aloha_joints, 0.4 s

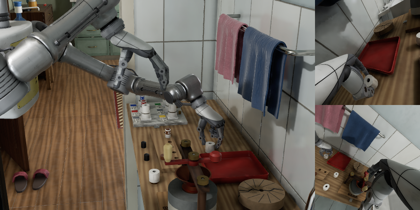R joints 68 82 -31 114 -99 92 -133, 536 -290 1168, 0 0 -100, 100 0 0, 104, tips 9 -10 133, 25 112 135, 7 113 135, -11 113 131. L joints 52 26 -47 80 41 -63 23, 768 72 820, 0 0 -100, -87 50 0, 23, tips 14 -23 134, 16 -78 135, 7 -47 80, -11 -43 71. Torso joints 687. Base. Camera 625 -1321 1492, -4 94 -35, 100 4 0
[0.901, 0.453, -0.817, 1.404, 0.715, -1.105, 0.399, 0.22, 0.014, -0.023, 0.134, 0.016, -0.078, 0.135, 0.007, -0.047, 0.080, -0.011, -0.043, 0.071, 1.195, 1.425, -0.546, 1.990, -1.721, 1.604, -2.318, 1.00, 0.009, -0.010, 0.133, 0.025, 0.112, 0.135, 0.007, 0.113, 0.135, -0.011, 0.113, 0.131, 0.687, 0.000, 0.000, 0.000]

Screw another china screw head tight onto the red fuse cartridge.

[0.898, 0.451, -0.819, 1.399, 0.711, -1.098, 0.397, 0.15, 0.014, -0.029, 0.134, 0.017, -0.070, 0.135, 0.007, -0.047, 0.080, -0.011, -0.043, 0.071, 1.195, 1.424, -0.546, 1.990, -1.721, 1.604, -2.318, 1.00, 0.009, -0.010, 0.133, 0.025, 0.112, 0.135, 0.007, 0.113, 0.135, -0.011, 0.113, 0.131, 0.687, 0.000, 0.000, 0.000]
